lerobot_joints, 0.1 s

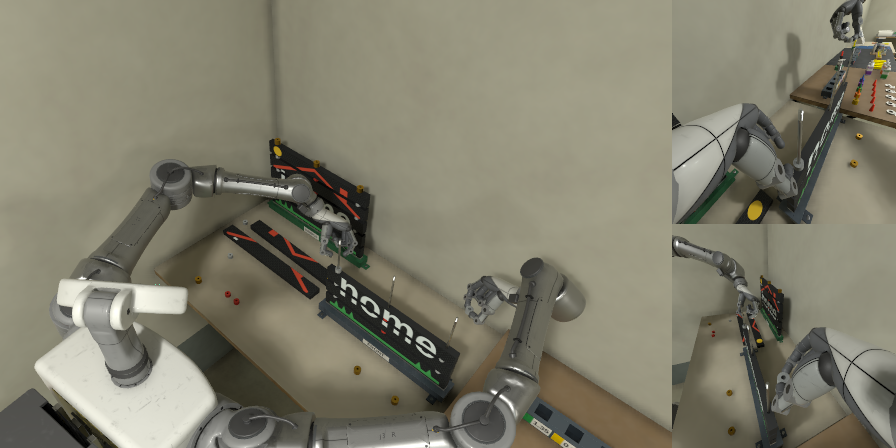R joints 78 76 -62 67 137 -82 -22, 659 -419 344, -33 37 -87, 74 67 0, 5, tips 17 37 122, 18 67 124, 7 48 73, -11 44 65. L joints 93 42 -88 77 134 -43 -1, 710 -9 238, -37 -33 -87, -67 74 1, 15, tips 16 -29 122, 17 -73 124, 7 -47 80, -11 -43 71. Torso joints 701. Base. Camera -131 -519 1270, 62 39 -68, 56 -83 4
{"right_j1.pos": 78.2, "right_j2.pos": 76.3, "right_j3.pos": -62.1, "right_j4.pos": 66.5, "right_j5.pos": 136.6, "right_j6.pos": -82.4, "right_j7.pos": -22.2, "right_grip.pos": 4, "right_thumb_x.pos": 17.3, "right_thumb_y.pos": 36.5, "right_thumb_z.pos": 122.4, "right_index_x.pos": 18.2, "right_index_y.pos": 67.0, "right_index_z.pos": 123.6, "right_middle_x.pos": 6.6, "right_middle_y.pos": 47.6, "right_middle_z.pos": 72.9, "right_ring_x.pos": -10.9, "right_ring_y.pos": 44.4, "right_ring_z.pos": 65.1, "left_j1.pos": 93.3, "left_j2.pos": 41.8, "left_j3.pos": -87.7, "left_j4.pos": 77.1, "left_j5.pos": 133.8, "left_j6.pos": -42.7, "left_j7.pos": -1.3, "left_grip.pos": 14, "left_thumb_x.pos": 16.1, "left_thumb_y.pos": -28.6, "left_thumb_z.pos": 122.0, "left_index_x.pos": 17.4, "left_index_y.pos": -72.7, "left_index_z.pos": 124.1, "left_middle_x.pos": 7.0, "left_middle_y.pos": -46.5, "left_middle_z.pos": 79.6, "left_ring_x.pos": -10.7, "left_ring_y.pos": -43.3, "left_ring_z.pos": 70.9, "t1.pos": 701.4, "forward.pos": 0.0, "left.pos": 0.0, "turn_left.pos": 0.0}

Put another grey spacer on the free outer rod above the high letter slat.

{"right_j1.pos": 77.9, "right_j2.pos": 76.8, "right_j3.pos": -62.1, "right_j4.pos": 67.8, "right_j5.pos": 136.7, "right_j6.pos": -81.7, "right_j7.pos": -21.8, "right_grip.pos": 0, "right_thumb_x.pos": 16.5, "right_thumb_y.pos": 39.7, "right_thumb_z.pos": 121.5, "right_index_x.pos": 18.4, "right_index_y.pos": 63.9, "right_index_z.pos": 122.5, "right_middle_x.pos": 6.6, "right_middle_y.pos": 47.7, "right_middle_z.pos": 72.6, "right_ring_x.pos": -11.0, "right_ring_y.pos": 44.5, "right_ring_z.pos": 64.7, "left_j1.pos": 93.3, "left_j2.pos": 41.8, "left_j3.pos": -87.7, "left_j4.pos": 77.1, "left_j5.pos": 133.8, "left_j6.pos": -42.7, "left_j7.pos": -1.3, "left_grip.pos": 15, "left_thumb_x.pos": 15.9, "left_thumb_y.pos": -28.6, "left_thumb_z.pos": 122.1, "left_index_x.pos": 17.2, "left_index_y.pos": -72.5, "left_index_z.pos": 124.0, "left_middle_x.pos": 7.0, "left_middle_y.pos": -46.6, "left_middle_z.pos": 79.8, "left_ring_x.pos": -10.6, "left_ring_y.pos": -43.4, "left_ring_z.pos": 70.9, "t1.pos": 701.4, "forward.pos": 0.0, "left.pos": 0.1, "turn_left.pos": 0.0}
